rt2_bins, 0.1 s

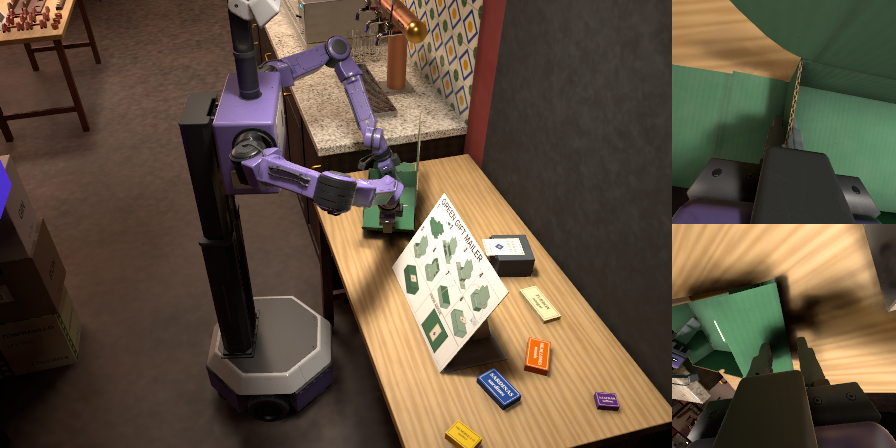R 457 -103 86, 6 41 -91, -13 -90 -41, 37. L 523 219 20, 45 -6 -89, -14 -99 0, 6. Base. Camera 301 -1591 1279, -1 78 -62, 100 -1 -3

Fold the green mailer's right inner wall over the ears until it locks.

0 129 131 124 138 126 128 117 128 128 128 128 128 128 255 128 128 128
